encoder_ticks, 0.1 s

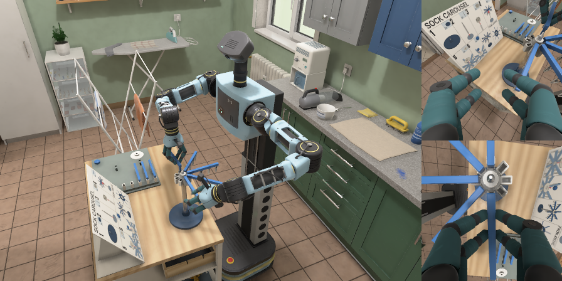R joints 79 4 -70 86 79 -101 78, 431 82 306, 0 12 -99, 100 1 0, 5, tips 19 -11 130, 19 10 130, -19 11 130, -19 -11 130. L joints 51 93 -54 97 137 -62 21, 477 369 330, 38 -67 -64, -87 -49 0, 34, tips 18 25 131, 19 -25 131, -19 -25 131, -19 25 131. Torso joints 854. Base. Camera 792 1107 1155, -38 -73 -57, -88 47 -1
2948,2090,1246,3027,2941,902,2939,5,19,-11,130,19,10,130,-19,11,130,-19,-11,130,2633,3109,1428,3157,3609,1341,2289,34,18,25,131,19,-25,131,-19,-25,131,-19,25,131,854,0,0,2048

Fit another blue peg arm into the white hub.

2940,2089,1243,3026,2936,911,2943,0,19,10,119,19,-20,110,-19,-20,111,-19,20,111,2633,3109,1428,3157,3608,1341,2289,34,18,25,131,19,-25,131,-19,-24,131,-19,25,131,854,0,0,2048
